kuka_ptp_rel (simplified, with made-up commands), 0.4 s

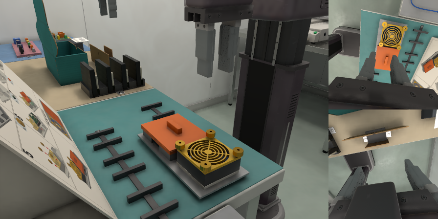R joints 43 9 44 91 0 35 -43, 322 -433 1059, 0 0 -100, 0 -100 0, 94. L joints 18 18 36 95 -1 31 -107, 411 304 1045, 0 1 -100, 100 0 0, 35. Torso joints 839. Base. Camera 698 618 1173, -46 -77 -45, -85 52 -2

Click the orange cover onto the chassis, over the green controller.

END
